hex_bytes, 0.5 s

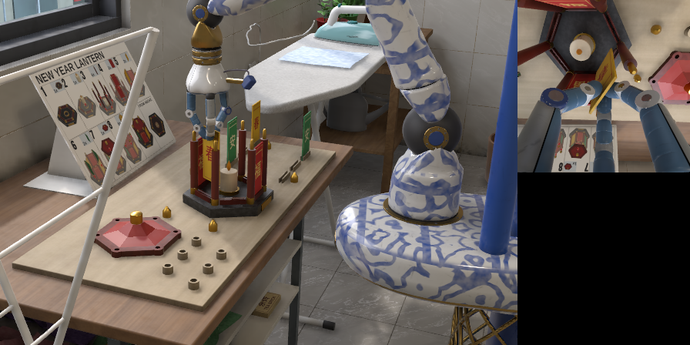R -88 492 1491, 4 100 1, -77 4 -64, 1, tips 0 -10 147, 6 4 146, -6 4 146. Base. Camera 671, 1 36 93, 100 -3 0

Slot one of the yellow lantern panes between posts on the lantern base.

7FD88485D7E97F7801FFF800800800800800800800800800800800800
